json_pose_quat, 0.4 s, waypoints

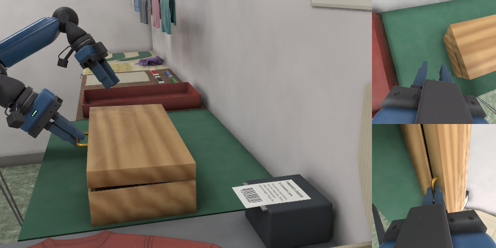R 368 -128 860, 74 0 -67, 67 2 74, 8. L 457 191 915, 52 -25 -82, -43 -90 1, 33. Base. Camera 453 -1056 1177, 17 94 -31, 98 -19 -3
{"right": {"position": [0.368, -0.128, 0.860], "rotation": [0.288, 0.642, 0.652, 0.282], "gripper": 0.008}, "left": {"position": [0.457, 0.191, 0.915], "rotation": [0.068, 0.931, -0.208, 0.292], "gripper": 0.033}, "base": [0.000, 0.000, 0.000]}

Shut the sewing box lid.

{"right": {"position": [0.453, -0.127, 0.851], "rotation": [0.288, 0.643, 0.650, 0.287], "gripper": 0.000}, "left": {"position": [0.457, 0.192, 0.915]}}
